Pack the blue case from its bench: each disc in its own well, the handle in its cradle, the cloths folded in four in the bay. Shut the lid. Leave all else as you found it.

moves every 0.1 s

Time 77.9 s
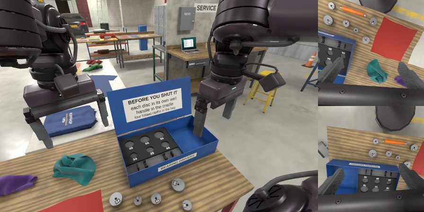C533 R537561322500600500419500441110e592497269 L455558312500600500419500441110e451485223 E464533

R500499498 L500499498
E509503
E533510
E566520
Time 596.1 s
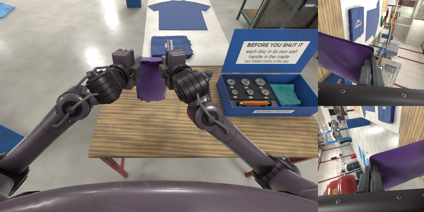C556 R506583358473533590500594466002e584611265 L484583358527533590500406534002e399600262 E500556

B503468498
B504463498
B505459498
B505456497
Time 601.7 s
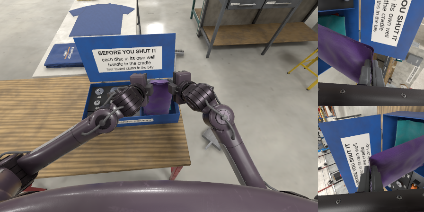C556 R513612358466552578505584446002e575619245 L490611357521551583495416553002e404602264 E500556

R499520519495500500500e486501515 L499521518495500500500
R499517522496500500500e486500517 L499518521496500499500
R498515522496500500500 L499516521496500499500
R498515522496500499500 L498514522496500500500
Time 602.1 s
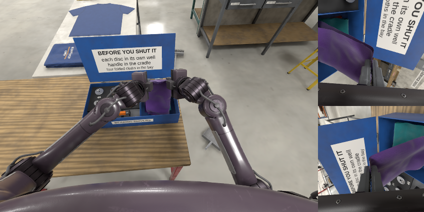C556 R512620368466557575505580441002e569619251 L490620366521557580495419559002e411608263 E500556

R498515522496500499500 L498515522496500500500
R498515522496500500500 L498515522496500500500
R499514522496500500500 L498514522496500500500
R499513521496500500500 L499513521496500499500
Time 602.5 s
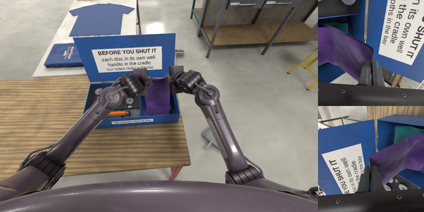C556 R511627379466562571506576436002e565617260 L489627377521562576495423564002e419609267 E500556

R499511520497500500500 L499511520497500499500
R499510519498500499500 L498509520497500500500
R498508518498500499500 L498508519
R499507519498500500500 L499508518498500500500
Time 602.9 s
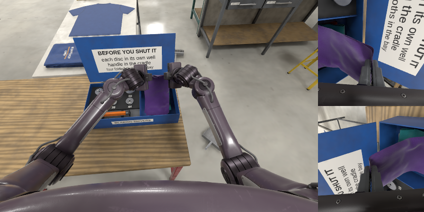C556 R510632388467565568506574433002e562614268 L488632386522565573495426567002e424608272 E500556

R499507519498500500500 L498507518498500500500
R499507519498501500500 L498506519498500500500
R499507518498501500500 L498507519498500500500
R499507518498500500500 L499507519498500499500
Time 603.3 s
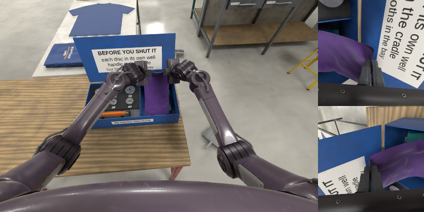C556 R509635397467567566506572431002e560610276 L487635395522567571494428569002e429606278 E500556

R499506518498500500500 L498506518498500500500
R499505517498500500500 L498505517498500500500
R499505514498500500500 L498505514498500500500
R500503507 L500503507
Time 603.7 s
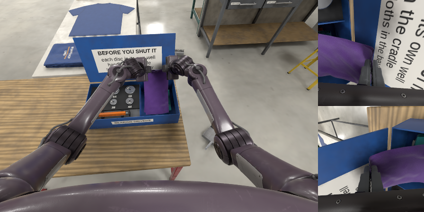C556 R509638404467569564506569428002e557604283 L487638403522569569494431572002e433602284 E500556

R500500501 L500500501
hold
hold
hold
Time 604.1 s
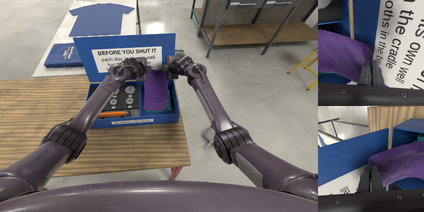C556 R509638405467569564506570428002e557603284 L487638403522569569494430572002e433602285 E500556

hold
L500499500
hold
hold
hold
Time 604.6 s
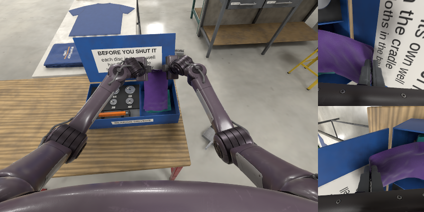C556 R509638405467569564506570428002e557603284 L487638403522569569494430572002e434601285 E500556

hold
hold
R501504498497500499500 L499504498497500500500
R500510497494500499500 L499510497495500499500
R500516495492500500500e490491509 L500516495492500499500
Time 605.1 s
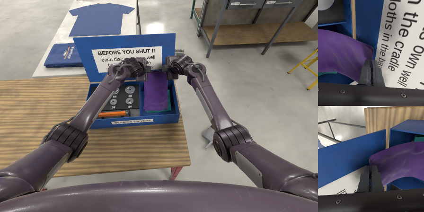C556 R509641404467572561506566425002e556602286 L486641403522572566494433574002e435601286 E500556

R500521493490500499500e489490510 L500521493489500499500
R500522490488500499500 L500522490488499499500
R499521487488500499500 L500522487488500499500
R500519484489500499500 L500519484488500499500
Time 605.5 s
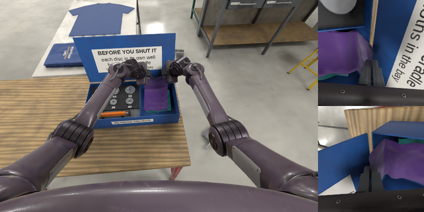C556 R509650401468582548507553415002e552599288 L486651399523582553493447585002e439599288 E500556

R500517481489500499500 L500517482489500499500
R500515479489500499500 L500516480490500500500
R500514478490500499500 L500515478490500500500
R501513479491500499500 L499513478490500499500
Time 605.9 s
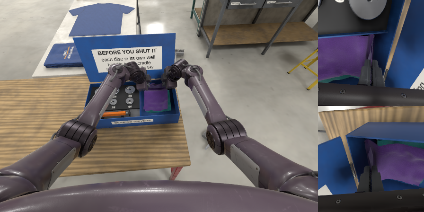C556 R508658393470589535508539408002e551599289 L486658391524589539492461592002e442600288 E500556

R501512479491500499500 L499512479491500499500
R500511480492500499500 L500510480493500499500
R500510480495500500500 L500509481495500500500
R500508481496500500500 L501509482496500500500
